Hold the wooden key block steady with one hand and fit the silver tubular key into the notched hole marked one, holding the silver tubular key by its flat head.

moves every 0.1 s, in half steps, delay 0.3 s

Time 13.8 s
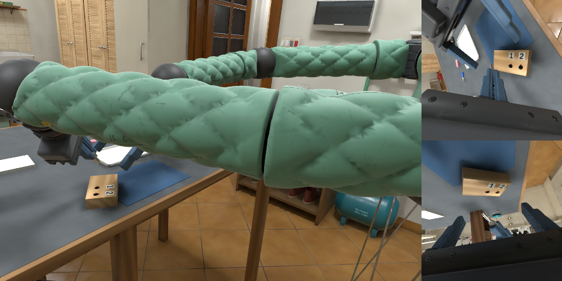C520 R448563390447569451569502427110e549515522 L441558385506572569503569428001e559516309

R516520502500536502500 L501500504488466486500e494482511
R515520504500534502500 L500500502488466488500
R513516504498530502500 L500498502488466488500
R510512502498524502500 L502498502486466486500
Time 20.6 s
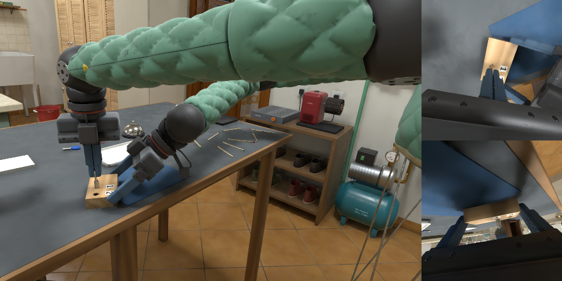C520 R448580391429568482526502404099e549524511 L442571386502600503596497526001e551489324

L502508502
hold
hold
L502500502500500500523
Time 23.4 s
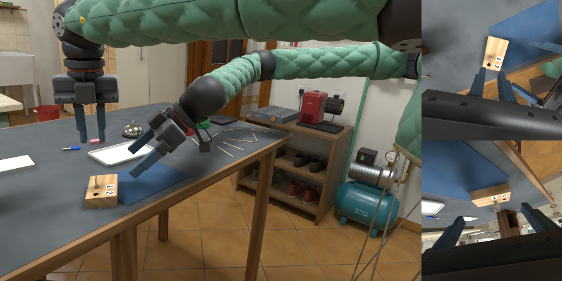C520 R459565393428567482527502404110e549517520 L442551386502600503596497526024e552481324

hold
hold
hold
hold
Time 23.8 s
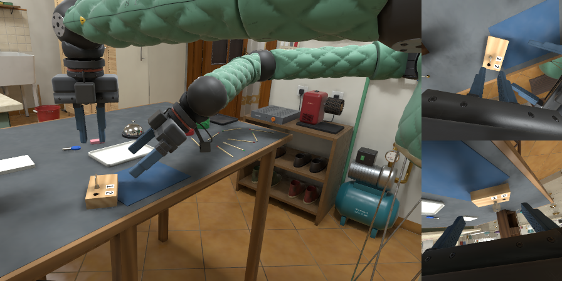C520 R459565393428567482527502404110e549517520 L442551386502600503596497526024e552481324

hold
hold
hold
hold
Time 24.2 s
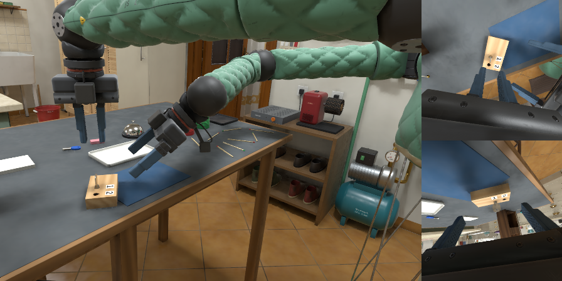C520 R459565393428567482527502404110e549517520 L442551386502600503596497526024e552481324

hold
hold
hold
hold
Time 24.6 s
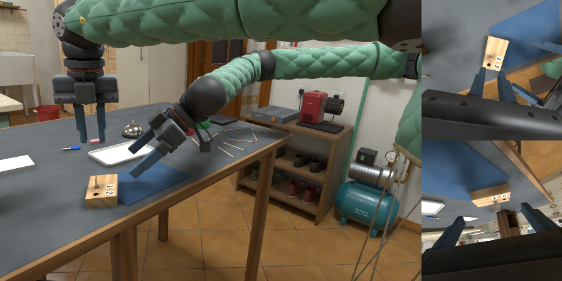C520 R459565393428567482527502404110e549517520 L442551386502600503596497526024e552481324

hold
hold
hold
hold
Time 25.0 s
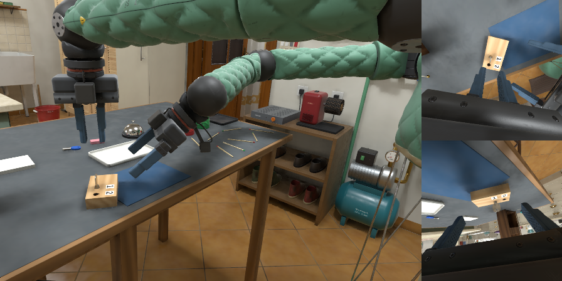C520 R459565393428567482527502404110e549517520 L442551386502600503596497526024e552481324

done
